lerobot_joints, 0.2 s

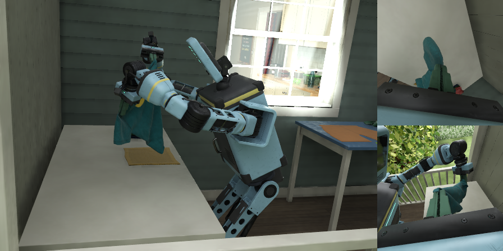R joints 123 37 -43 94 124 -75 -21, 449 -78 1366, 4 93 -38, 99 0 11, 2. L joints 126 30 -68 72 98 -95 -93, 610 149 1167, 18 -37 -91, 61 -69 40, 3. Torso joints 414. Base. Camera 723 1634 1514, -26 -93 -26, -97 25 8
{"right_j1.pos": 123.3, "right_j2.pos": 36.6, "right_j3.pos": -43.3, "right_j4.pos": 93.6, "right_j5.pos": 124.1, "right_j6.pos": -74.6, "right_j7.pos": -20.6, "right_grip.pos": 2, "left_j1.pos": 125.7, "left_j2.pos": 29.7, "left_j3.pos": -67.5, "left_j4.pos": 72.4, "left_j5.pos": 98.0, "left_j6.pos": -95.4, "left_j7.pos": -93.1, "left_grip.pos": 2, "t1.pos": 414.2, "forward.pos": 0.0, "left.pos": 0.0, "turn_left.pos": 0.0}

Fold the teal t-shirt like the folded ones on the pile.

{"right_j1.pos": 123.2, "right_j2.pos": 38.9, "right_j3.pos": -44.4, "right_j4.pos": 97.5, "right_j5.pos": 121.7, "right_j6.pos": -72.4, "right_j7.pos": -15.8, "right_grip.pos": 0, "left_j1.pos": 127.3, "left_j2.pos": 28.8, "left_j3.pos": -67.9, "left_j4.pos": 70.6, "left_j5.pos": 93.2, "left_j6.pos": -92.9, "left_j7.pos": -95.5, "left_grip.pos": 2, "t1.pos": 414.2, "forward.pos": 0.2, "left.pos": -0.2, "turn_left.pos": 0.0}
